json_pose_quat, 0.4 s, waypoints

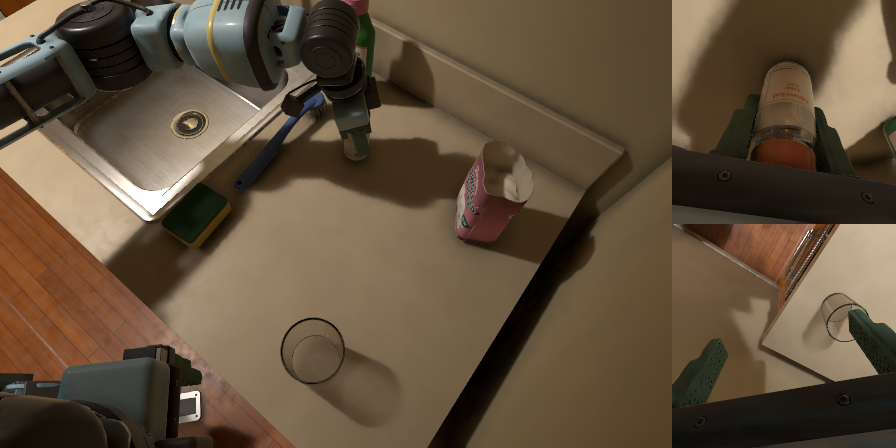R 432 -24 268, 0 0 -100, 0 100 0, 110. L 639 434 45, 25 0 -97, 0 100 0, 43. Camera 547 -14 611, 5 45 -89, 99 -11 0
{"right": {"position": [0.432, -0.024, 0.268], "rotation": [0.000, 0.000, 1.000, 0.000], "gripper": 0.110}, "left": {"position": [0.639, 0.434, 0.045], "rotation": [0.124, 0.001, 0.992, -0.001], "gripper": 0.043}}

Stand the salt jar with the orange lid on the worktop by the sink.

{"right": {"position": [0.431, -0.024, 0.268]}, "left": {"position": [0.640, 0.435, 0.041], "rotation": [0.126, 0.003, 0.992, -0.001], "gripper": 0.037}}
